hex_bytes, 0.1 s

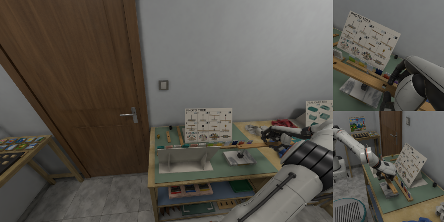R 649 571 488, -26 97 -3, -9 0 100, 9, tips 25 44 154, 26 86 156, 9 64 89, -15 61 79, -31 59 72. Base. Camera 775, 0 53 85, 100 0 0

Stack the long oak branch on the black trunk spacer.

8B4887819800800800FFF800800800800800800800800800800800800800800800800800800
